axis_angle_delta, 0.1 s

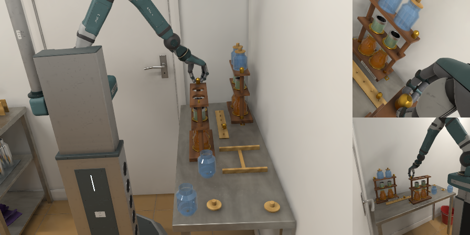R 231 -476 312, 6 1 -100, 23 -97 0, 20, tips 15 29 124, 24 65 126, 6 62 125. Base. Camera -1290 -473 847, 90 7 -43, 4 -100 -9

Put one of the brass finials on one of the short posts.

position: 0.1 0.0 1.5; rotation: -0.08 0.44 0.89 1.1; gripper: 3.4; thumb: 0.0 -0.8 0.0; index: -0.1 0.8 0.0; middle: 0.0 0.9 0.0
base: 0.0 0.0 0.0
